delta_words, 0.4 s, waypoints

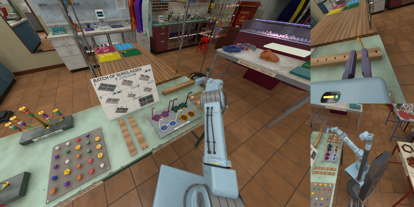R 362 498 800, -48 19 86, 87 0 49, 14. Base. Head 15 46. Camera 614, 0 72 70, 100 0 0

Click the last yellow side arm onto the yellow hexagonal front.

R left 25 down 11 away 44 tipaway 0 B500500500 E499500
